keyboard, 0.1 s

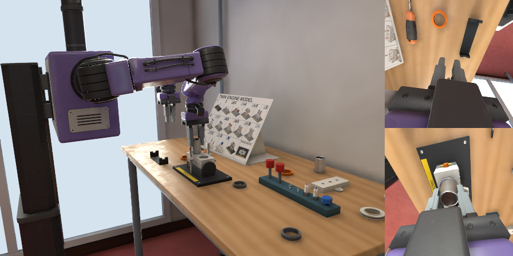R 3 293 1204, 0 100 0, 91 0 42, 35. L -111 235 1426, 0 100 0, -91 0 -40, 18. Base. Camera 416, -1 19 98, 100 4 0

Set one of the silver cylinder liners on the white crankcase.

R> f2 x10
